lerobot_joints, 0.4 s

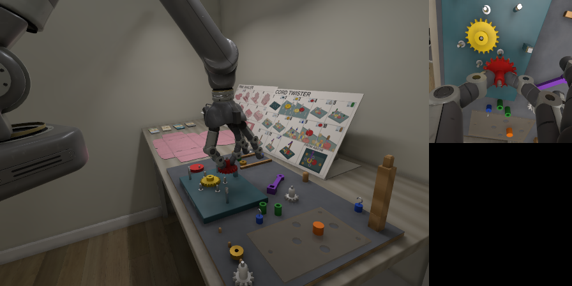R joints 16 31 -19 119 9 38 -32, 455 -247 119, 1 0 -100, 90 -44 1, 12, tips 0 -20 175, 30 95 176, 0 15 178, -30 98 175. Torso joints 805. Base. Camera -63 -547 374, 79 52 -32, 53 -85 -8
{"j1.pos": 15.7, "j2.pos": 30.5, "j3.pos": -19.1, "j4.pos": 119.1, "j5.pos": 8.7, "j6.pos": 37.9, "j7.pos": -31.6, "grip.pos": 8, "thumb_x.pos": 0.0, "thumb_y.pos": -20.3, "thumb_z.pos": 175.4, "index_x.pos": 30.3, "index_y.pos": 95.3, "index_z.pos": 175.9, "middle_x.pos": 0.0, "middle_y.pos": 14.8, "middle_z.pos": 177.6, "ring_x.pos": -30.3, "ring_y.pos": 98.4, "ring_z.pos": 174.6, "t1.pos": 804.8, "forward.pos": 0.0, "left.pos": 0.0, "turn_left.pos": 0.0}

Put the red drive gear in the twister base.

{"j1.pos": 16.6, "j2.pos": 29.6, "j3.pos": -19.0, "j4.pos": 126.4, "j5.pos": 12.8, "j6.pos": 31.4, "j7.pos": -29.0, "grip.pos": 0, "thumb_x.pos": 0.0, "thumb_y.pos": -15.4, "thumb_z.pos": 173.8, "index_x.pos": 30.3, "index_y.pos": 94.4, "index_z.pos": 175.9, "middle_x.pos": 0.0, "middle_y.pos": 6.9, "middle_z.pos": 174.7, "ring_x.pos": -30.3, "ring_y.pos": 95.3, "ring_z.pos": 175.9, "t1.pos": 804.8, "forward.pos": 0.0, "left.pos": 0.0, "turn_left.pos": 0.0}
